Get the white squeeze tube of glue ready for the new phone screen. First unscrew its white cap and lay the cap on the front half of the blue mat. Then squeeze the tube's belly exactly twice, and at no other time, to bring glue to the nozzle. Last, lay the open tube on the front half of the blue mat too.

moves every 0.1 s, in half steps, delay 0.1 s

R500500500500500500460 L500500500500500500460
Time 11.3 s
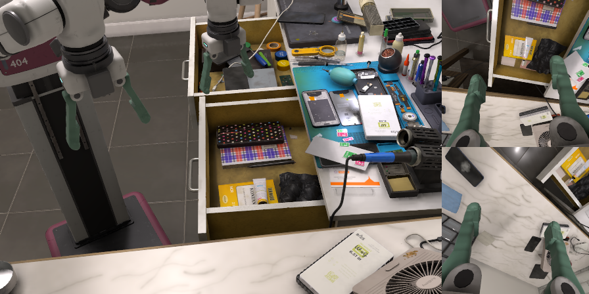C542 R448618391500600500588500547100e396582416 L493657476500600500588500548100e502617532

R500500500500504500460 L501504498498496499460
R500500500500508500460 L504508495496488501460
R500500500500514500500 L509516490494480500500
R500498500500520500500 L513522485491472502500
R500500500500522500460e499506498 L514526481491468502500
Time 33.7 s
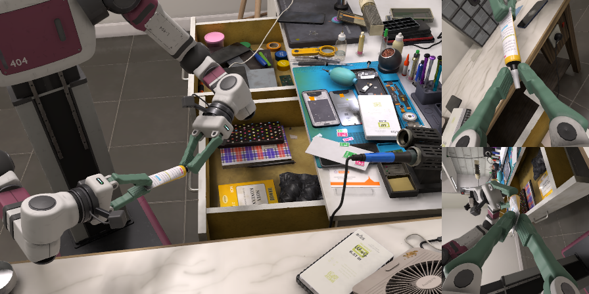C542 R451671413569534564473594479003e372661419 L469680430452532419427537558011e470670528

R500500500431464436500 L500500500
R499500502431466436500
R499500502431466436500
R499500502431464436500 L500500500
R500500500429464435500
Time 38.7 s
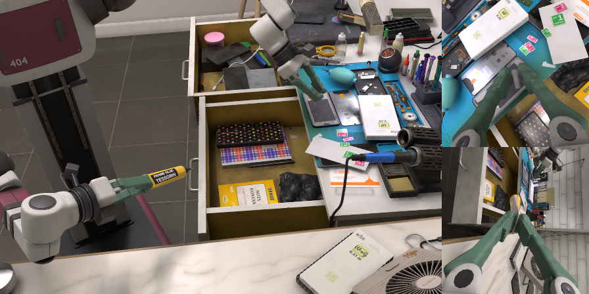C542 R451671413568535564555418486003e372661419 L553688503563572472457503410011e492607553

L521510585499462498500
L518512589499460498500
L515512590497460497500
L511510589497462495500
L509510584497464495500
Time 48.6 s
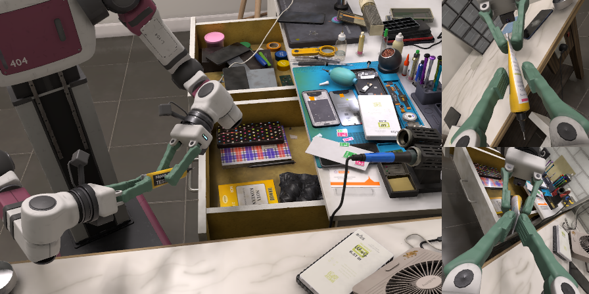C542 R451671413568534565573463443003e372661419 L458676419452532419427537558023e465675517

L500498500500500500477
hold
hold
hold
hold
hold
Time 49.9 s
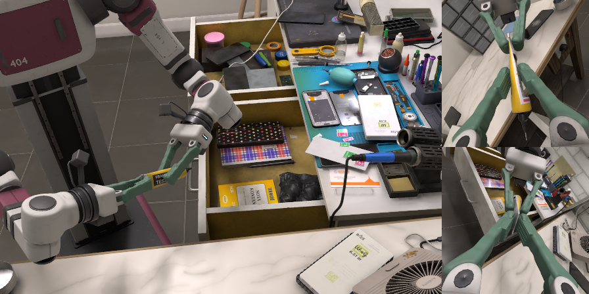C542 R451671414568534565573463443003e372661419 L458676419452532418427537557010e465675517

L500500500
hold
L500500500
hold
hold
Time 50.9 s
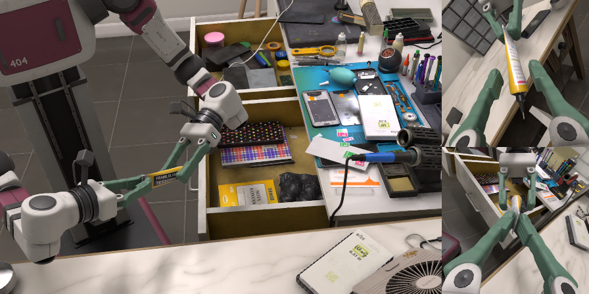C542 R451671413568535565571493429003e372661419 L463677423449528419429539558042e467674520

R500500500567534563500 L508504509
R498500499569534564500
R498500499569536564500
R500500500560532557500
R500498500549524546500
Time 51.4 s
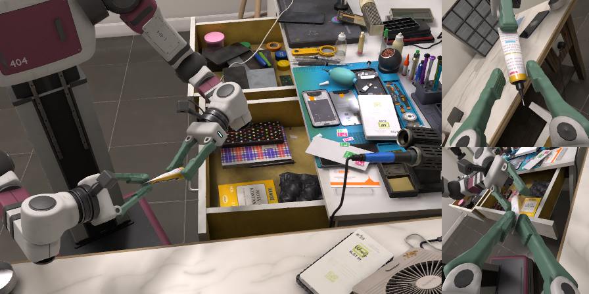C542 R451671413568534564526571435003e372661419 L465678425447526419429540558031e467673522

R499500502533516530500
R499500502514506515500
hold
L501498498
L501498498499500498490
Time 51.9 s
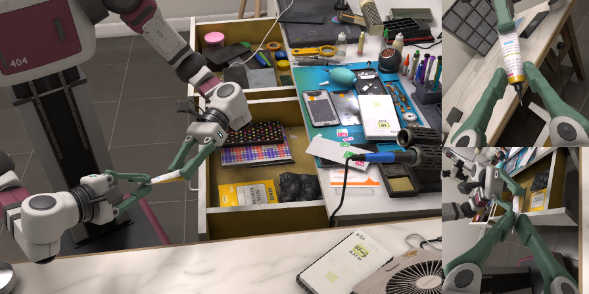C542 R451671413569534564506585448003e372661419 L465678425447526419429539559025e468673522

R498500499499500502514
hold
hold
R499500502502498501500
hold
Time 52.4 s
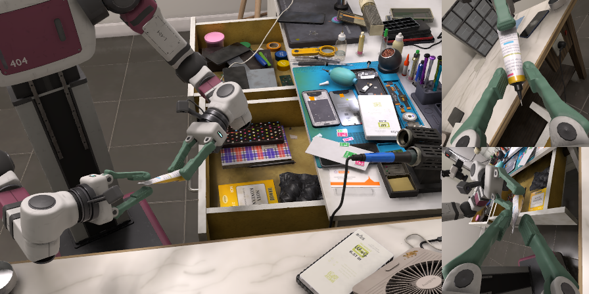C542 R451671413568534564505585448017e371661419 L465678425448526419430540559025e468673522

R500500500500500500500
R493496494500500500520 L508504509
R484492485 L521510521
R476488476 L536512527503494503500
R469484470 L545508526508482507500
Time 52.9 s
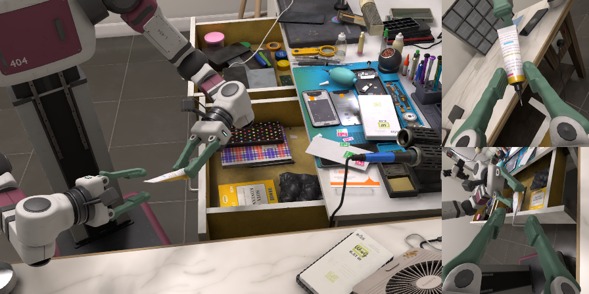C542 R448669410568534565506586449039e370660417 L469680428449526418428539558025e469671525

R469484472 L548504520514474508500
R475486478 L549500519516470511500
R485492487 L548496514517468511500
L548496514517468511500
L549498517516468511500
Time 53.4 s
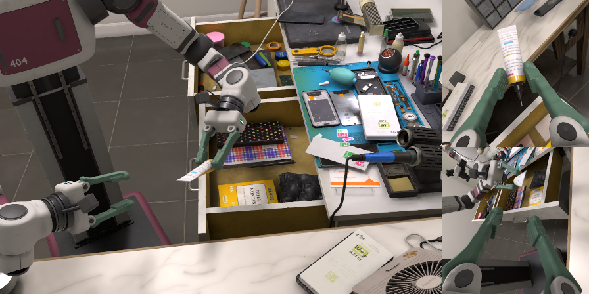C542 R442666405568534565506586449040e366659414 L481680433467535412413525542025e473667533

R500500500 L549498517514468510500
L549498518515468513500
L549498519515468513500
L550498521516468511500
L550498523514466510500
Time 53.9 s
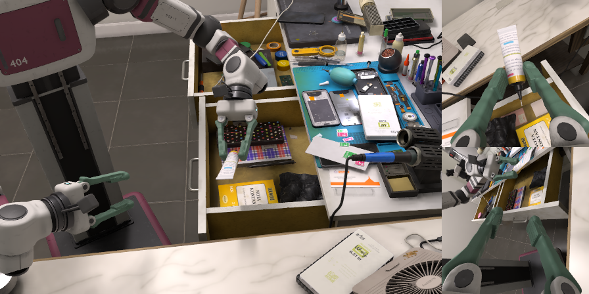C542 R442667405568534565506586449040e366659414 L497679438492547412401509514025e480655543

L550498523513466512500
L548500527513466512500
L550500529513466512500
L550500529511466512500
L549500531511466512500
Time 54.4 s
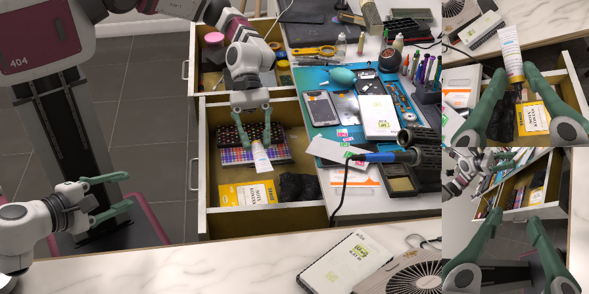C542 R442667405568534565506586449040e366659414 L510679446514557419402498482025e487642547

L549502533511466512500
L546502534510464509500
L546500536510464509500
L545500538509464511500
L544502540509462511500
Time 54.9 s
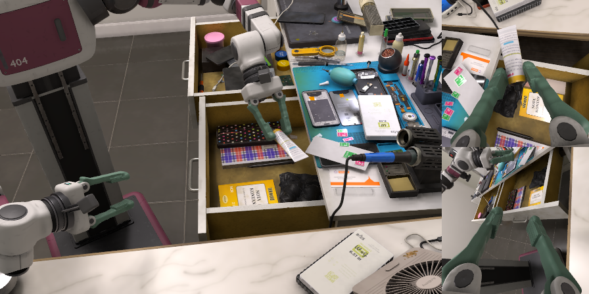C542 R442667405568534565506586449040e366659414 L522679454531566431412493454025e491631549

L540504543508462509500
L537504544507464506500
L535502546507464506500
L533502545507462506500
L532504547507462506500
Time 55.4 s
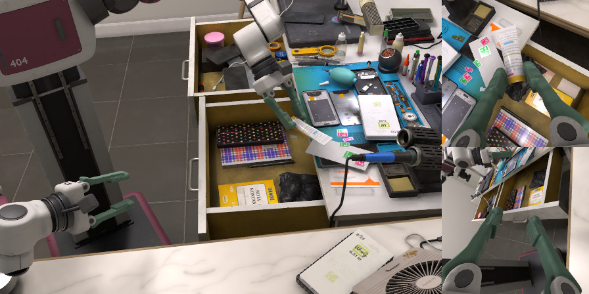C542 R442667405568534565506586449040e366659414 L534681468548573452436491423025e494619549

L530504548507462506500
L527504550505462506500
L525504551503462503500
L522504552505462504500
L520504552505464504500
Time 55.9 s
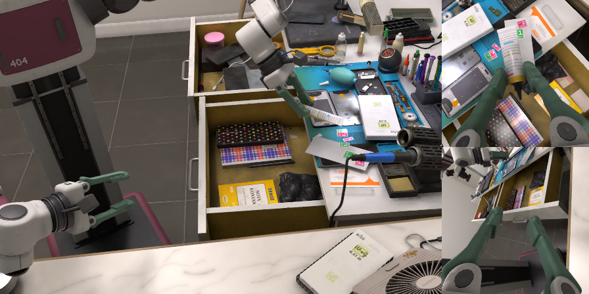C542 R442667405568534565506586449040e366659414 L541682482558577474468493406025e495615548

L520504552503464503500
L518506553504462501500
L515508556504462501500
L511506555504462501500
L511506555504462499500
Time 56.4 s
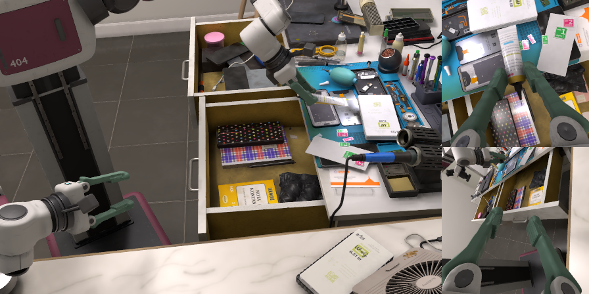C542 R442667405568534565506586449040e366659414 L545684495561579496499495400025e495614548

L511506555504462499500
L510506557504462501500
L508508559502462501500
L506508558502462499500
L503508559505464497500
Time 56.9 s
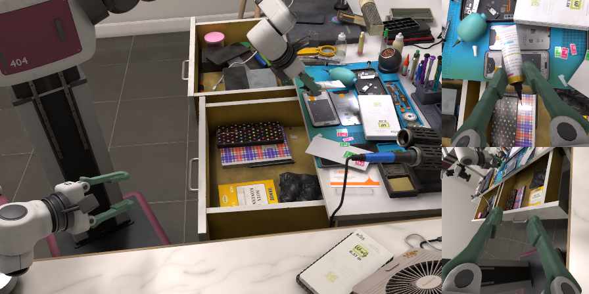C542 R442667405568534565506586449040e366659414 L548686511558579520535498406025e495616549

L502506557504464499500
L502506557502462499500
L502508557503462497500
L501508559503462497500
L500508558502462499500
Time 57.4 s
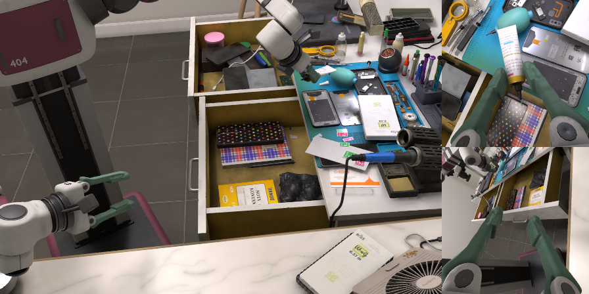C542 R442667405568534565506586449040e366659414 L549688528547577543568499427025e494619549

L498508558502462499500
L497508553503464497500
L498506549503468497500
L498504541503474497500
L498504529502482499500
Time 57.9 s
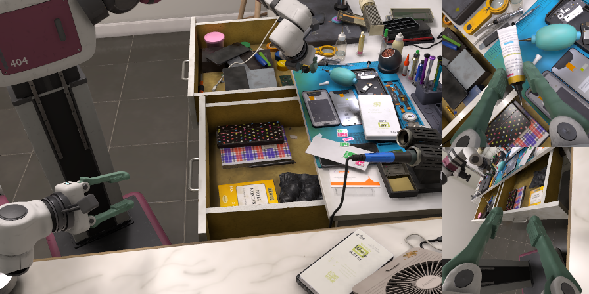C542 R442667405568534565506586449040e366659414 L549690542533575557587499450025e493622549

L499502516502490501500
hold
hold
L498498499501500498500
hold
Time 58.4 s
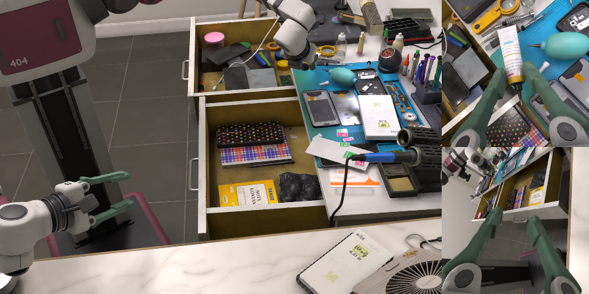C542 R442667405568534565506586449040e366659414 L548691545530575560590499456025e493623549

hold
L500520500
L500542500
L501550498
L501548498
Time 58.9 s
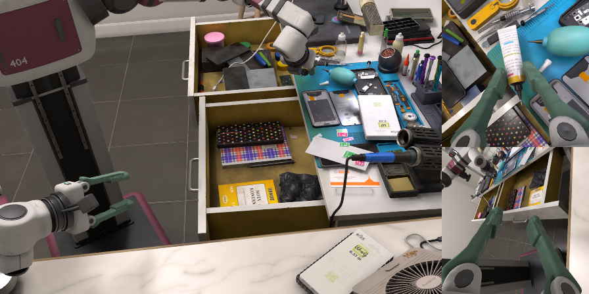C542 R442667405568534565506586449040e366659414 L548698545529574560590499456025e492630548

L501538498
L500526500
L498512499
L498504499
hold
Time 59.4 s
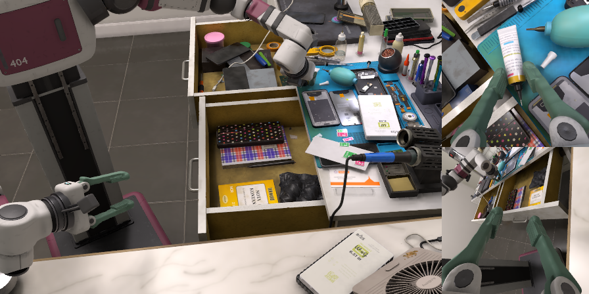C542 R442667405568534565506586449040e366659414 L548705544530574560590499456025e491636546

hold
L500500500500500500511
hold
hold
hold
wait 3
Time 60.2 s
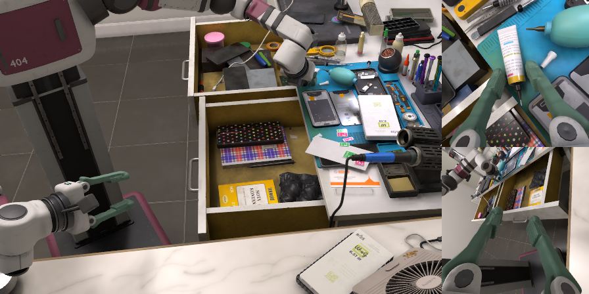C542 R442667405568534565506586449040e366659414 L548705544530574560590499456036e491636546

hold
L498488499
L499468498
L495446490
L489430480
L485424473
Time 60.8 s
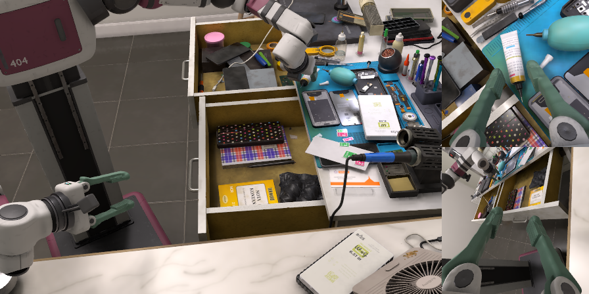C542 R442667406568534565506586449040e366659414 L548696543530574560590499456036e493627548

L481428465
L483440466499498502519
L487456473
L492474485
L497490495
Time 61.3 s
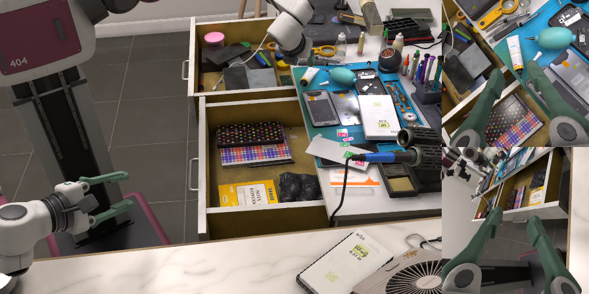C542 R442667405568534565506586449040e366659414 L544681535530575559590499456036e495617547

L500498500
hold
hold
hold
hold
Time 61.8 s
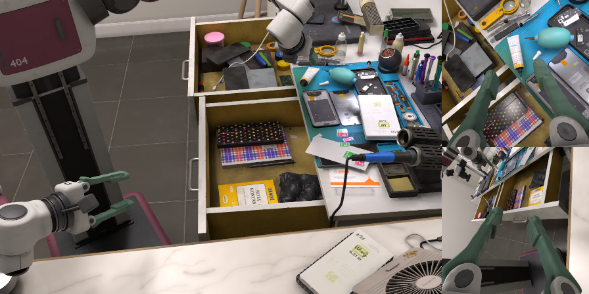C542 R442667405568534565506586449040e366659414 L544680534529575560590499457055e496616547

hold
hold
hold
hold
hold
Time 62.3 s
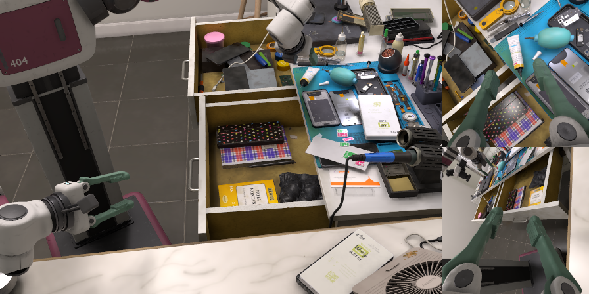C542 R442667405568534565506586449040e366659414 L544680534529575560590499457055e496616547

hold
hold
hold
hold
hold
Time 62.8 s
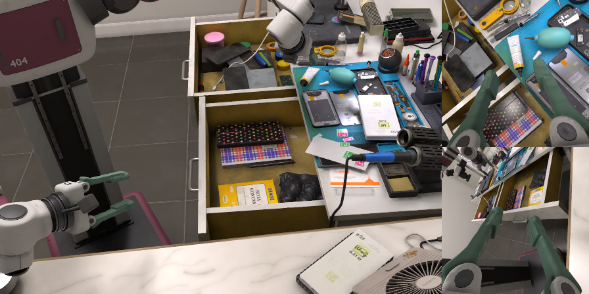C542 R442667405568534565506586449040e366659414 L544680534529575560590499457055e496616547

done
